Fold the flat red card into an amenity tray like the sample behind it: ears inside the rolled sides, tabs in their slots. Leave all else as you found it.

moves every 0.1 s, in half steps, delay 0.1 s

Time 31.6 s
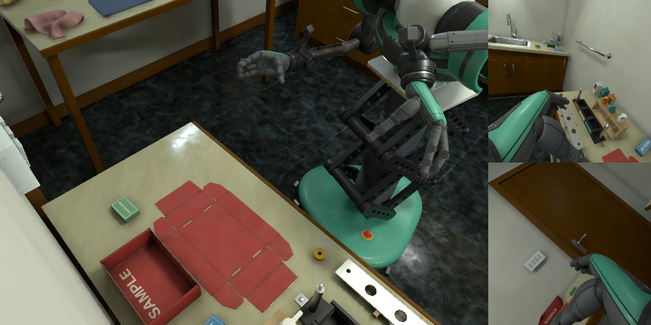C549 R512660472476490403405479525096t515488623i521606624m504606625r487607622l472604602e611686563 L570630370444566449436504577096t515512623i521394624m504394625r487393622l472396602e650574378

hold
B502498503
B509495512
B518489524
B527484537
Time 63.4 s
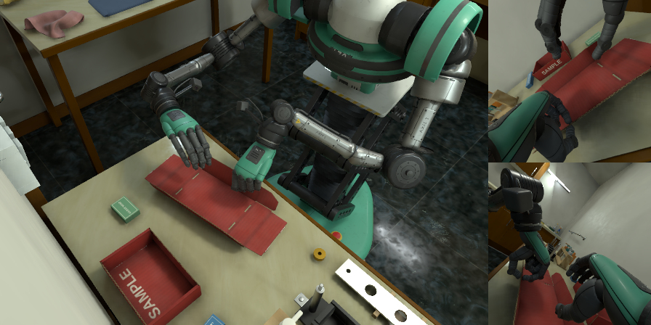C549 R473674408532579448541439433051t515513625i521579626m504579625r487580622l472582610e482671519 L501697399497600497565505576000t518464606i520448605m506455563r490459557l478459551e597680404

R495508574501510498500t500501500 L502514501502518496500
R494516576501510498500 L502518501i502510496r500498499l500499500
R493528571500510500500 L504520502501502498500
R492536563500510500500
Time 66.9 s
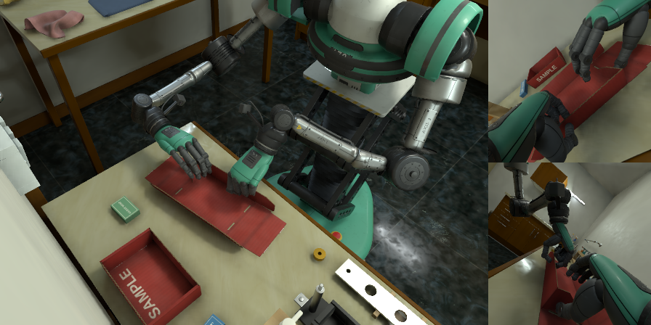C549 R475690408546579459558438447051t515513625i521579626m504579625r487580622l472582610e483671506 L498696397497600497571504571000t519462603i519449607m506455562r490457556l478458551e597679402

R513502500500502500500 Lt501488493i502510493
R468500488498506499500t501501499
R431496494500516500500
R411496510500528500500t501500500
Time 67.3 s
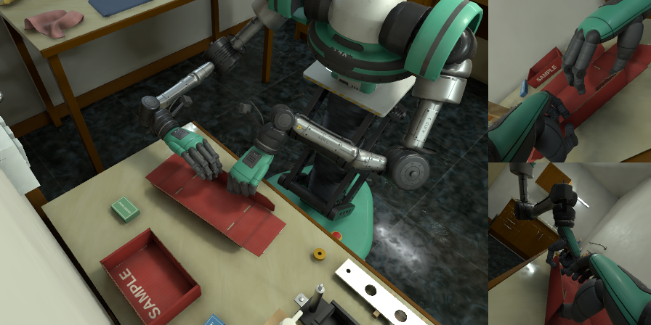C549 R475690408545579458558438447050t515515624i521579626m504579625r487580622l472582610e482670507 L499696397497600497570504571000t519462603i520449607m506455562r490457556l478458551e597679402

R395498511500536500500
R390500499500540500500
R395500498500538500500
R407502497500536500500
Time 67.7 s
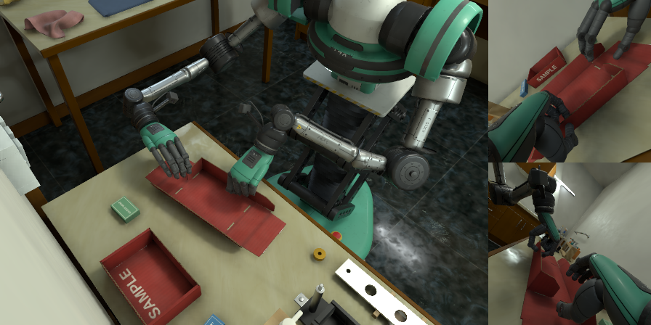C549 R454690409534579449543439434050t515514624i521579626m504579625r487580622l472582610e479668508 L499696397497600497570504571000t519462603i520449607m506455562r490457556l478458551e597679402

R423504471500532500500
R439504435500526500500
R480508422
R519512433
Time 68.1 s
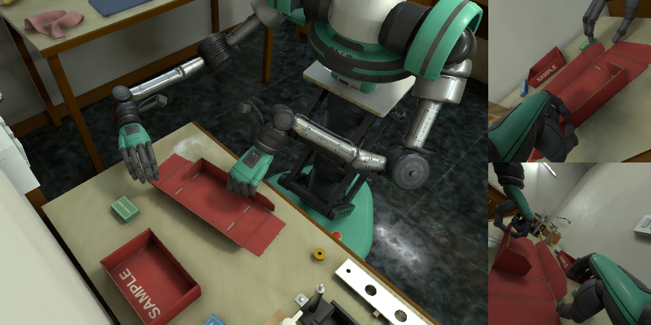C549 R439690401524579443529438427050t515514624i521579626m504579625r487580622l472582610e478664500 L499696397497600497570504571000t519462603i520449607m506455562r490457556l478458551e597679402

R549502476501494503500e508512506 Lt500489494i502511492
R561486513501488503500
R566480521500484500500
R569484502500480500500
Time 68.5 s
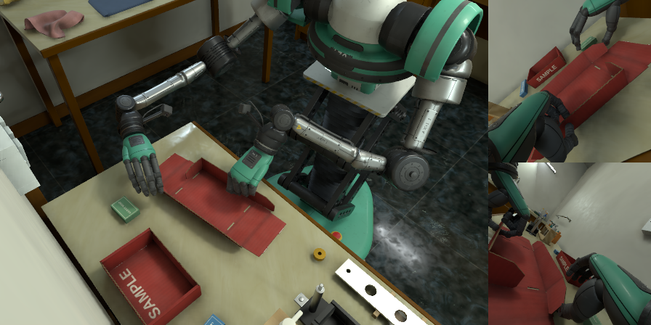C549 R449689398525579444533439428050t515514624i521579626m504579625r487580622l472582610e480667504 L498696397497600497571504571000t519462603i519449607m506455562r490457556l478458551e597679402

R565492475500478500500
R552500457500480500500
R530510446499484497500
R511512452501488498500
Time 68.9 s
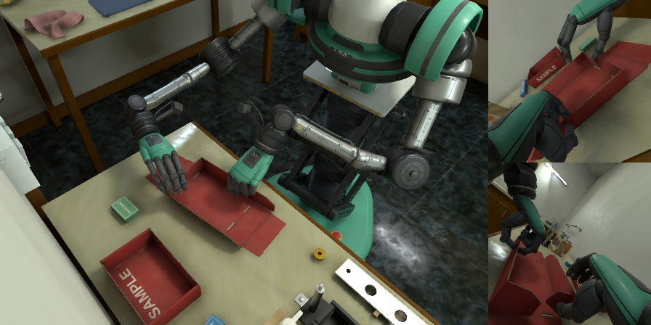C549 R461688393532579448542439433050t515514624i521579626m504579625r487580622l472582610e481667497 L498696397497600497571504571000t519462603i519449607m506455562r490457556l478458551e597679402

R506504485500498500500
R506492528500506500500t500498500i500503500m500503500r500503500l500503499
R495498574500512500500t500496500i500504500m500504500r500504500l500504500
R487510595500512500500l500503500 L500510500t500492497i502509494m500500501
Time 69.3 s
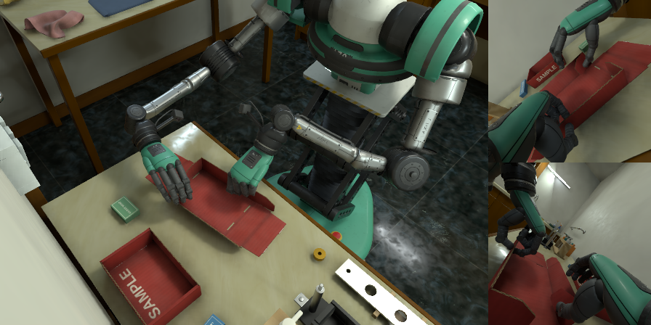C549 R463688393533579449542439433053t515513624i521581626m504581625r487582622l472584609e482669501 L498696397497600497571504571000t519462603i519449607m506455562r490457556l478458551e597679402

R497530584500510500500e511528596 L500508500t500497499i501503498
R512538556500508500500e516522569 L500504500t500501500i500499500
R516528526 Lt500502500
R509516509501500498500 L501500498t500503500i499498500
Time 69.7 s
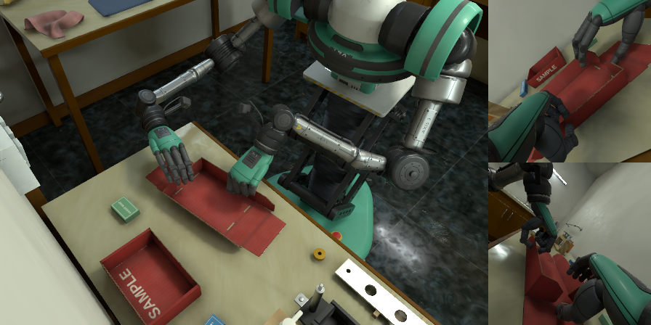C549 R463693407529579446538439431052t512516624i521583626m504583625r487584622l472586609e484673516 L499696397497600497571504571000t519463603i519448607m506455562r490457556l478458551e597679402

Rt504492501 Lt500503500i499497500
Rt505490501 L500494500t500503500
Rt506489501 L500470500t499508502i498489500m500502503r500502503l501502502
Rt506487501 L495444497t499504502i499493500m500502504r500503503l501502503e476482485
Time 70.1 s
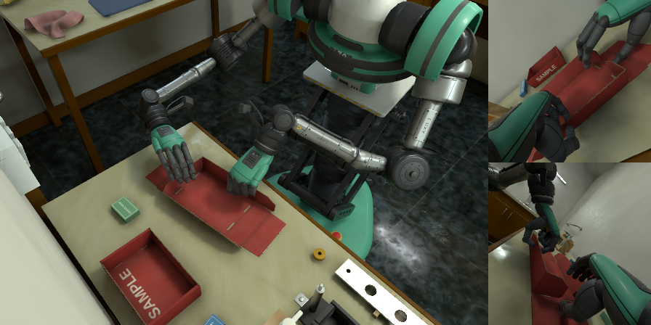C549 R463693408529579446538439431051t512517624i521583626m504583625r487584622l472586609e484673516 L499696397498600498571503571003t518467603i519445607m506455563r490457556l478458551e596678402

Rt507486501 L470438480496504503500t499508502i499490500m500502507r500502506l501503503
Rt507485501 L448450466495506504500t499508503i499492501m500500506l500501505e457462473
Rt508484500 L458472469t499508502i499494500m500499506e470470480
Rt508483500 L481488485t499502500m500499504r500500502
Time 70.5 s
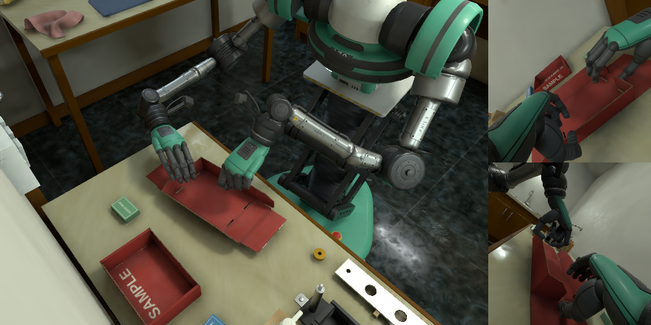C549 R463693408529579446538439431052t513516624i521583626m504583625r487584622l472586609e484673516 L492685392496600496572506569019t517478607i517432608m506457570r490460562l479461556e589672397

Rt507482500 L498500499t500498499m500500503r500500502l501500502
Rt507481499 L499500502499500502500t500496499r500500502
Rt507480499 Lr500500502
Rt505480499 Ll500500501
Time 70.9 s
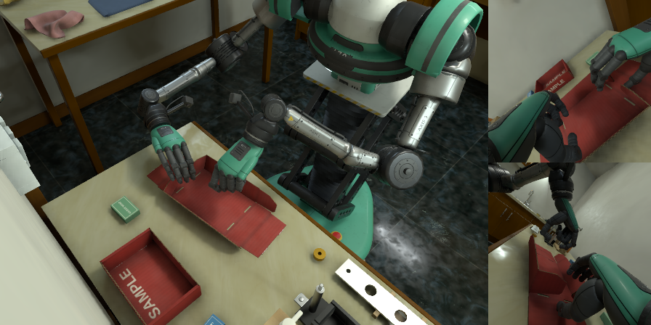C549 R463692408529579446538439431054t517514624i521583626m504583625r487584622l472586609e484673516 L491684391495600495572507569018t517477606i517431607m506457574r490460565l479461559e589672397

Rt504480499 Lt500499501i500499501r500500501
Rt504480499 L500500500t501506507i499489505m500498507r500500503
Rt503479499 Lt501524515i500468508m498483529r499498517l501502507
Lt500543510i502455503m497446540r496469545l498489534
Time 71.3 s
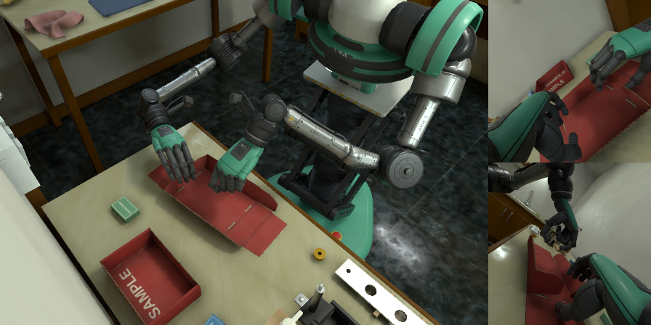C549 R463692408529579446538439431055t517513624i521583626m504583625r487584622l472586609e484673516 L491684391495600495572507569035t518485615i516416614m506453587r490460572l479462562e589672397

Rt502479498 Lt497550493i505459495m498425525r494429541l493451544
Lt496535487i504475493m500433502r497421518l489417515
Rt502479498 Li503486494r502448496l493431491
Rt502480498 Lt500505495i501494497l497464479
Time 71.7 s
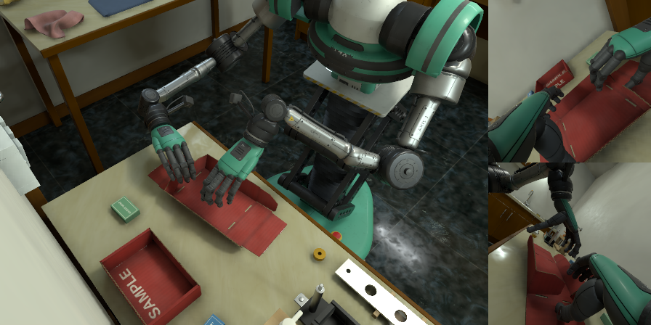C549 R463692408529579446538438431056t517512624i521583626m504583625r487584622l472586609e484673516 L491684391495600495572507569096t514534609i521373609m504373610r486381611l469386595e589672397

Lt501502497m500497498r501489494l500489489
Rt502481498 L494502495502500496500t501500499i500501500m500501500r500493496
Rt502482498 L482508477507500490500i500501501m500501501e480476483
Rt502484498 L471512460515500483500t500501499i500499499m500499499r500498499l500499499e465458475
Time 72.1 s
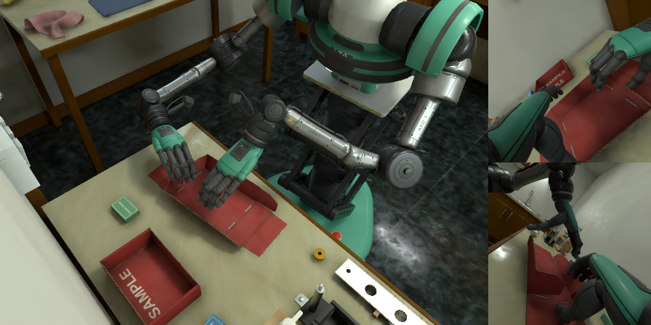C549 R463693408529579446538438431056t516512623i521583626m504583625r487584622l472586609e484673516 L490685390498600497573504569096t515536607i521372608m504371609r488370605l469375584e587670396

Rt503486499 L465516450519498481500t500501499m500499499r500499499e456454481
L469518459519498481500i500499499m500499499
Rt502486499 L489532486515500483500
Rt501486499 L509536509514500487500
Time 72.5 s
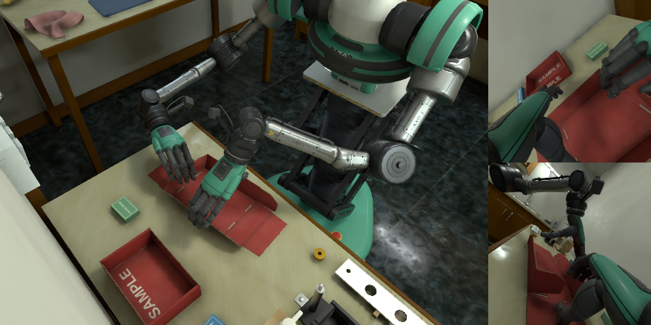C549 R463693408529579446538439431055t517513622i521583626m504583625r487584622l472586609e484673516 L486689383511599510571485569096t515536606i521370607m504370608r488369604l469375583e579663394

L518520521505500494500e512504495
L518500521499500502500e520498483
Rt501486500 L517492520495500506500e524500483
L513498518494500508500
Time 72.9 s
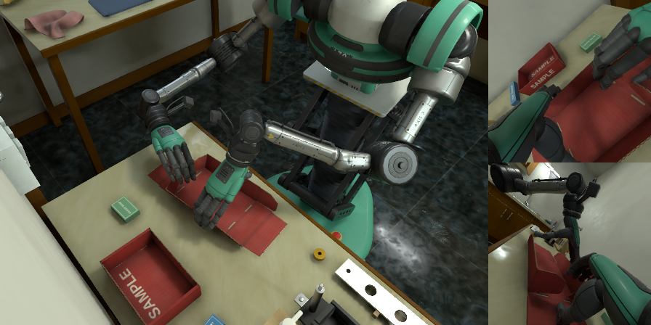C549 R463693408530579446538439431056t516512621i521583626m504583625r487584622l472586609e484673516 L489691387512599511571484568096t515536606i521370607m504370608r488369604l469375583e583664392

L507506513489500512500
Rt500486500 L503512506485500515500e527528509
L501514503485500517500
L503514504486500513500t500496504m500504504r500504503l502503504
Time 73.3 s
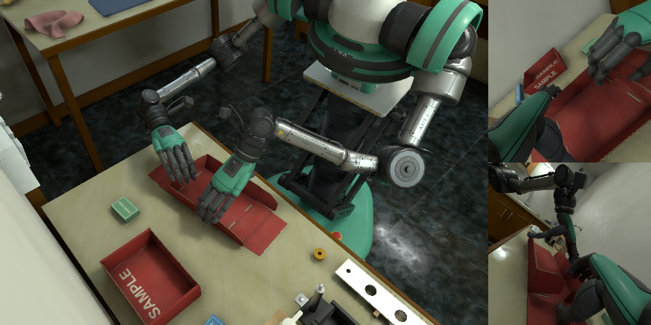C549 R463693408530579446538439431056t516512621i521583626m504583625r487584622l472586609e484673516 L490693389502600502572497569096t515537606i521370606m504370608r488369604l469375583e588668394

L502506501t500490508m500509508r500509508l503508509
L500500500500500500500t500499502m500512510r500511509l502510511
L497496494t500500499m500510507r500511509l501511510
L491494491t500496502i500503502m500498497r499500500l500499499
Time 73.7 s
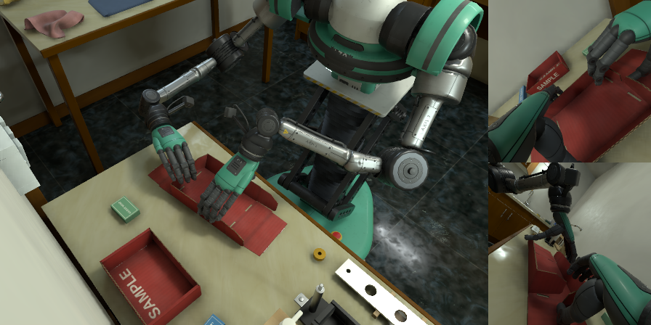C549 R463693408530579446538438431056t516512621i521583626m504583625r487584622l472586609e484673516 L490692389500600500572500569096t515536607i521370607m504379617r488380614l472386595e589669393

L491494491t499493504r500497497
L491492491i500504503m500498498r500497498l500496497
Rt500487500 L494494495t500496503
L496496498
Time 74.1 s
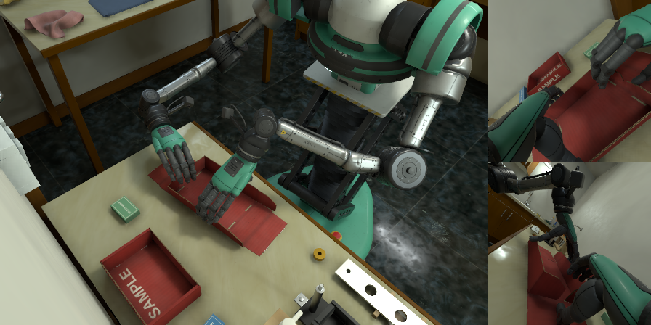C549 R463693408530579446538439431056t516512621i521583626m504583625r487584622l472586609e484673516 L489691387500600500572500569096t515530611i521374610m504377614r487378612l472383593e588668393

L498498499r500501500
Rt499486500 Lt500499501i500501501m500501500r500501501
Lt500498501
hold
